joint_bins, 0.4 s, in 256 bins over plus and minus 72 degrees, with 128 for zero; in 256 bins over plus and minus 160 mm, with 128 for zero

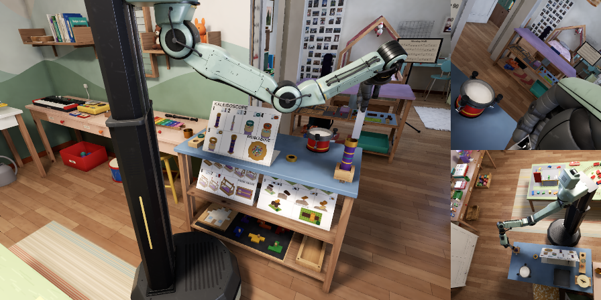R joints 14 57 63 43 -101 -60, 803 -23 354, 7 10 -99, 48 87 12, 7, tips 19 42 148, 31 68 150, 8 69 149, -14 52 67. Torso joints 650. Base. Camera 109 -903 665, 12 88 -46, 99 -15 -2

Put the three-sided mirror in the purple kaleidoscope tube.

133 119 135 140 131 126 0 128 128 128 128 128 128 128 128 128 128 128 128 128 128 128 128
